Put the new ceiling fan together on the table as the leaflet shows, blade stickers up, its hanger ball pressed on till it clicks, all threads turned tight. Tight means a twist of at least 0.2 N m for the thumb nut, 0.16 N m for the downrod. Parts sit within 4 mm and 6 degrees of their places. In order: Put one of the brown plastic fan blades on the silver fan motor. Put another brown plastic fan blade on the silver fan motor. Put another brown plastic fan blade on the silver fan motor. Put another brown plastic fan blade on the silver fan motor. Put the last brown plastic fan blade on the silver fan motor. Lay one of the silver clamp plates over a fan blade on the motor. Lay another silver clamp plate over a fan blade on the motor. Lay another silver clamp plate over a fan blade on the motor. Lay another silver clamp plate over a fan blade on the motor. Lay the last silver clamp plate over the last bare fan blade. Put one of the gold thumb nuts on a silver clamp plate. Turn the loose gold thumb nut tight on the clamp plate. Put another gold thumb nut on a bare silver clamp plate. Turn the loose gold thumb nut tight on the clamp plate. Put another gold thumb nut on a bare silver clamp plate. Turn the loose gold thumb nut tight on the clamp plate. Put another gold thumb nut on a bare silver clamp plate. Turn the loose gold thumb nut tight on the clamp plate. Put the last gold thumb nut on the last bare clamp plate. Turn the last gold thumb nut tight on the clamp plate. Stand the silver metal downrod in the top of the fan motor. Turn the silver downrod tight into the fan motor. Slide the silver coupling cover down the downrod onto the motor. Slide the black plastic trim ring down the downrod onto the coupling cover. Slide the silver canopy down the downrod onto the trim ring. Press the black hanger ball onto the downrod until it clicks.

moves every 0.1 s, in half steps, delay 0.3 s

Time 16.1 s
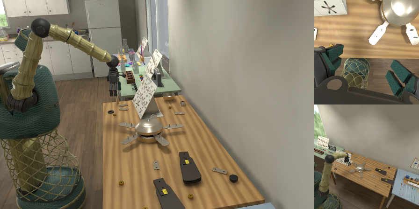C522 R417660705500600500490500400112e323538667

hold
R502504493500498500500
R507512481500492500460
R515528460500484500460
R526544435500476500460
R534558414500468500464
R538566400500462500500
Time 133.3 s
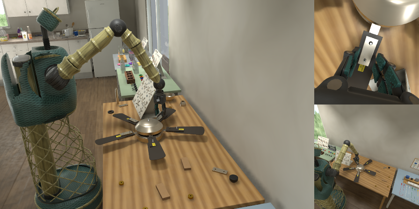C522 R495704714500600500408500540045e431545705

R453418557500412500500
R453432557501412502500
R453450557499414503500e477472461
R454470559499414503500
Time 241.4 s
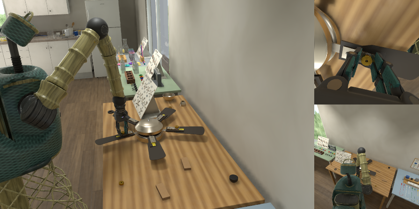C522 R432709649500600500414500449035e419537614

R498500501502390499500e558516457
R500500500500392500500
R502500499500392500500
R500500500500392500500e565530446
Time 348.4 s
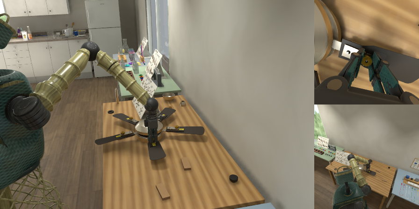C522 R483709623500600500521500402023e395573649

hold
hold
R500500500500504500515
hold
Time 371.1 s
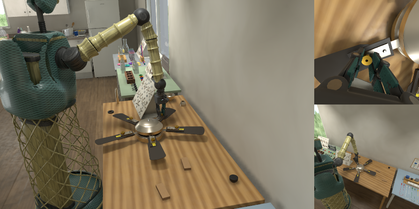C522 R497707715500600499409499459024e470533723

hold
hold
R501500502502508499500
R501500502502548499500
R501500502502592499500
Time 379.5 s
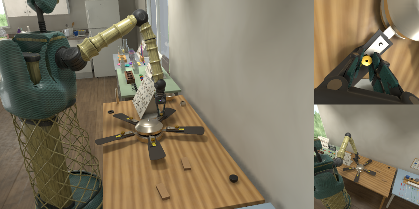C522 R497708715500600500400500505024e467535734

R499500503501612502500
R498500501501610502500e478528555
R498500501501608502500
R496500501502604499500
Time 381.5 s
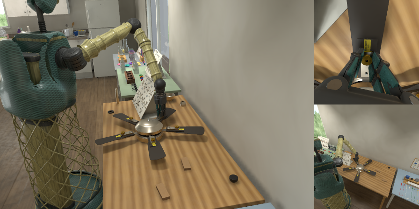C522 R497708715501600500567500426023e452552768

R499500503503604501500
R499500503503604501500
R499500503502598499500e501500497
R499500503502564499500
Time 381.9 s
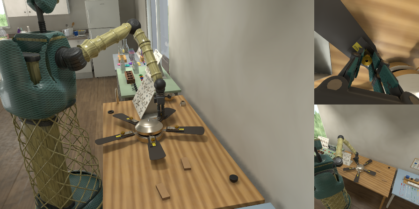C522 R497708715500600500496500400023e452553769

hold
hold
hold
R499500503502500499511
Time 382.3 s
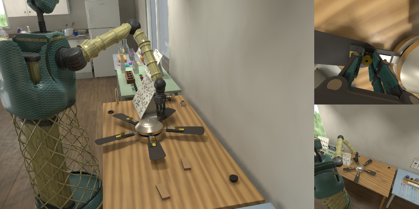C522 R497708715500600500442500418023e451553770

R499500503502492499500
R501500502502456499500
R499498498500420500500
R497498499500402500500e506494492
R498498501500398500500
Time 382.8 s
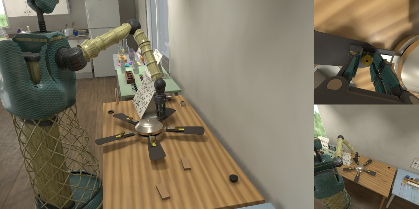C522 R497708715500600500444500417035e451553770

R500498500500398500500
R500500500499400498500
R500498500501398497500e505492490
R498498501500398500500e507490487
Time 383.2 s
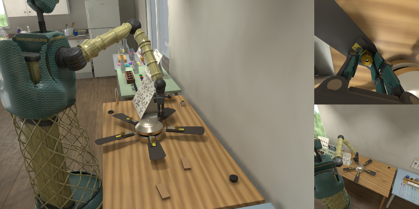C522 R497708715500600500508500400034e452552769

R497498499500398500500
R500500500500398500500
R500500500499400498500
R498498501499400498500
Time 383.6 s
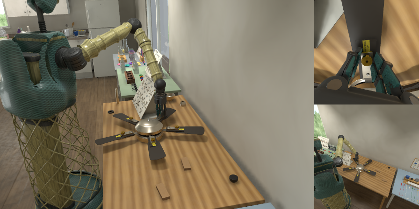C522 R497708715500600501574500433034e453551767

R498498501500398500500e508490485
R498498501500398500500
R500500500500400500500
R498500501499398498500
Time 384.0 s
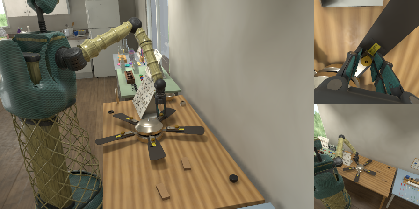C522 R497708715500600500600500503034e454550765

R498498501501398497500
R499498498500398500500e513484475
R499498498500396500500
R500500500500396500500
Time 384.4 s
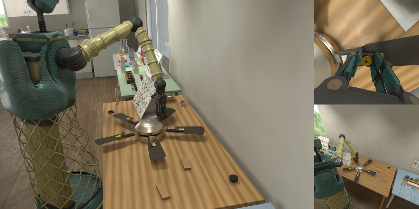C522 R497708715500600500570500571034e456547762

R498500501500396500500
R499498503499396498500
R498498501501394497500e522474449
R499498498500392500500e525474440
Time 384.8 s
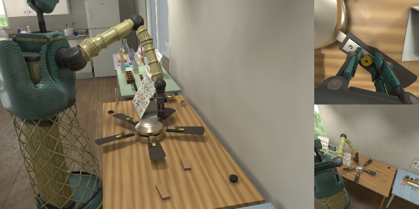C522 R497708715500600500500500600034e459544756

R499498498500388500500
R500498500500386500500
R498498501500394500479
R498498501500436500500
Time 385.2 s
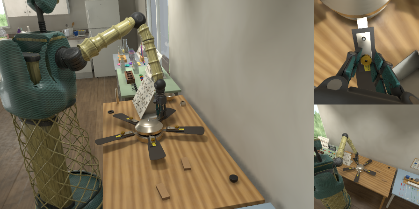C522 R497708715500600500428500569034e463539746

hold
hold
R499500503500512500500
R498500501500554500500
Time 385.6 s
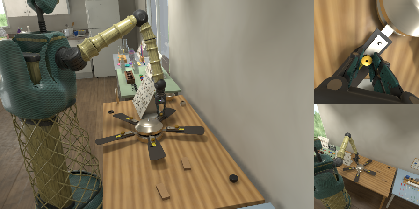C522 R497708715500600501400500507024e467535735

R498500501500596500500e480518557
R498500501500612500500
R498500501500612500500
R498500501500610500500e476530562
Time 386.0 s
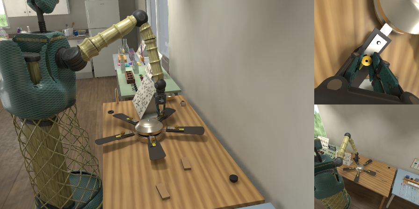C522 R497708715500600501403500523023e466536738

R498500501501608502500
R498500501501606502500e482522541
R498500501501606502500
R498500501501606502500e486518530
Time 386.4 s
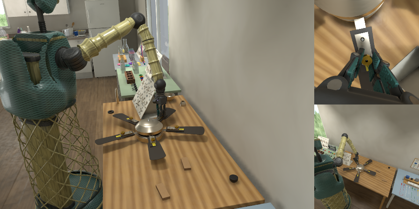C522 R497708715501600501451500587023e461541751

R499500503501604502500
R499500503501600502500
R497500503501600502500e493512517
R497500503501602502500
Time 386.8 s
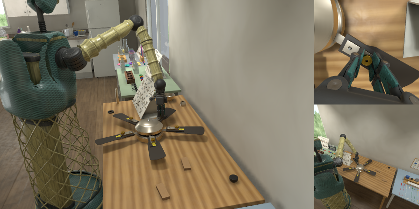C522 R497708715501600500529499596023e457546759

R499500503501602502500
R499500503501602502500e493510513
R499500503501602502500
R499500503501600502500
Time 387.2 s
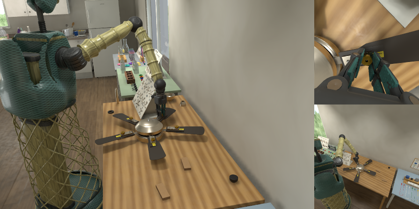C522 R497708715501600500587499550023e455548764

R499500503501600502500e496506508
R499500503503602501500
R499500503503602501500
R499500503503602501500
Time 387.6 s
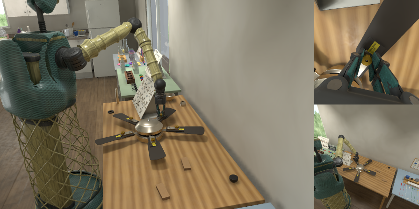C522 R497708715501600500597499476023e453551767

R499500503503600501500
R499500503503600501500
R499500503503602501500e503500497
R499500503503602501500
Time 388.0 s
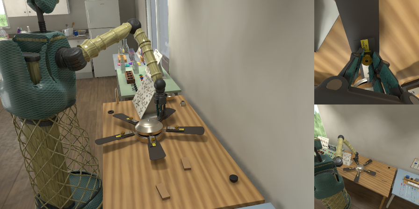C522 R497708715501600500553500415023e452552769

R499500503503602501500
R499500503503590501500
R499500503503552501500
hold
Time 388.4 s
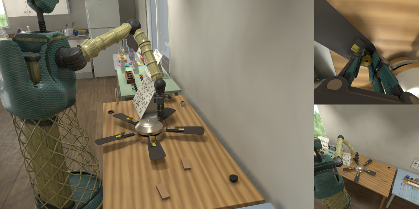C522 R497708715500600500481500402023e451553770

hold
R498500501502498499512
R500500500502492499500
R500498500503456501500e508492487
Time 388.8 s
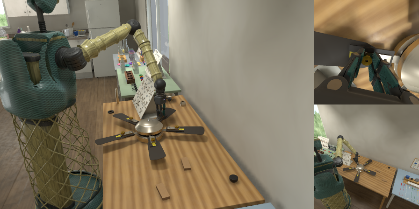C522 R497708715500600500442500419023e451554771

R500498500502416499500
R499500498500398500500
R498498501500396500500
R499498503499396498500
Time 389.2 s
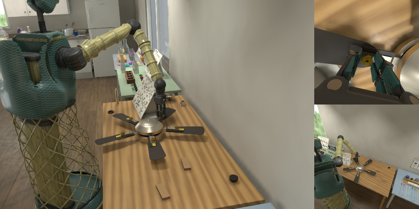C522 R497708715500600500454500411035e452553770

R498498501501396497500e505490490
R497500499500396500500
R499500498500396500500e507492489
R500500500499396498500
